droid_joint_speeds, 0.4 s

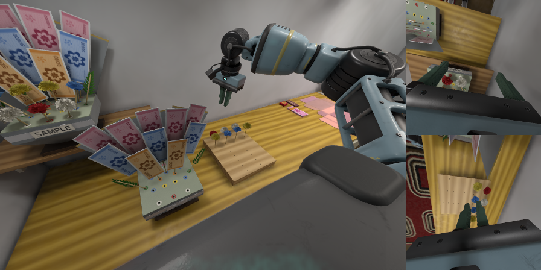R joints 121 50 -102 86 -80 91 -77, 512 -339 382, 12 0 -99, 92 37 11, 14. L joints 138 35 -107 53 -68 115 -162, 500 359 571, 0 1 -100, 1 100 1, 110. Torso joints 517. Base. Head -26 41. Camera 87 -37 650, 68 -33 -66, -43 -90 0

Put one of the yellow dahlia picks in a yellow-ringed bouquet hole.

[-0.14, 0.23, -0.21, -0.06, -0.35, -0.28, -0.69, 0.88, 0.00, 0.00, 0.00, 0.00, 0.00, 0.00, 0.00, 0.00, 0.000, 0.000, 0.000, 0.000, 0.00, 0.00]
